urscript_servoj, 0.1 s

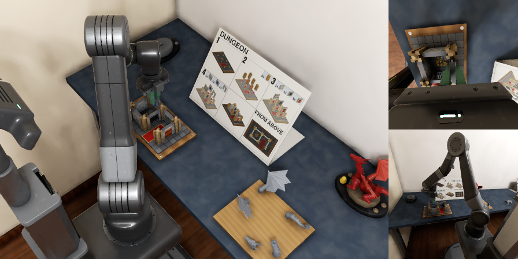R joints -50 36 95 0 49 -39, 403 302 79, 0 0 -100, 100 -2 0, 11. Torso joints 416. Base. Camera -191 -606 1271, 40 47 -79, 75 -66 -1
servoj([-0.8657, 0.6217, 1.6579, -0.0024, 0.8608, -0.6878])
rq_move(230)
set_torso([0.416])
set_base([0.000, 0.000, 0.0000])

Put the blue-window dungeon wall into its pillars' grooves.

servoj([-0.8667, 0.6581, 1.6724, -0.0037, 0.8079, -0.6845])
rq_move(255)
set_base([0.000, 0.000, 0.0002])
